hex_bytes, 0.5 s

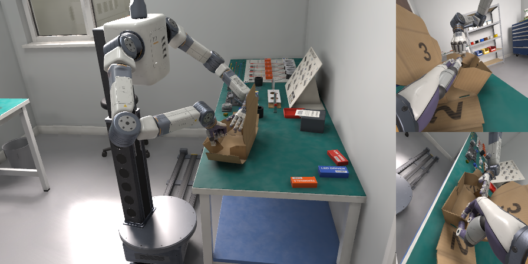R 41 703 1293, 15 99 -5, 34 0 94, 0, tips 18 37 106, 19 51 108, 6 44 67, -9 40 60, -21 40 54. L 126 743 1488, -48 80 -38, 11 48 87, 29, tips 55 -104 74, 27 -144 97, 4 -153 102, -18 -145 97, -40 -122 85. Base. Camera 764, -2 44 90, 100 6 0

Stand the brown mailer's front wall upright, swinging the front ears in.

6B280190E8056B57FBFFF8008008008008008008018017DA7FA8067E17FC80D7E3800800800800800800B0E800800800800800800800800800800800800800800800800800800
